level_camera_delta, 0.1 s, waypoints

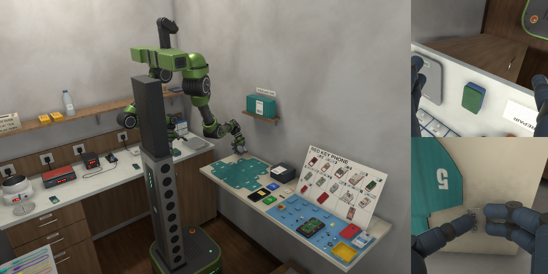R 204 1010 1880, 1 100 -1, -71 1 71, 10, tips 0 -15 129, 12 13 131, -12 13 131. L -255 921 1900, 34 89 30, -66 45 -60, 126, tips 0 75 145, 12 -74 147, -12 -74 147. Base. Camera 1931, -2 41 91, 100 6 0

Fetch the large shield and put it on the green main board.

R493494460502559500490t500504498i500496498m500498499 L500500499500500500500 B500501500
